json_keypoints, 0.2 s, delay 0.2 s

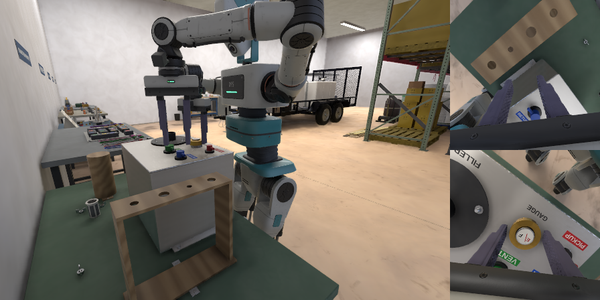R 334 42 322, 0 0 -100, -61 79 0, 69. L 462 290 389, 0 0 -100, 95 -33 0, 47. Base. Camera 576 847 522, -40 -87 -28, -91 42 -2
{"right": {"points": [334.6, 42.6, 442.3, 361.3, 7.1, 322.3, 307.2, 77.4, 322.2]}, "left": {"points": [461.8, 290.2, 509.1, 493.4, 279.3, 389.1, 430.5, 301.1, 389.0]}, "base": [0.0, 0.0, 0.000]}

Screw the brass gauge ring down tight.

{"right": {"points": [334.3, 43.2, 442.2, 376.8, 30.9, 322.2, 291.2, 54.1, 322.2]}, "left": {"points": [461.6, 290.4, 508.7, 493.3, 279.4, 388.8, 430.4, 301.2, 388.7]}}
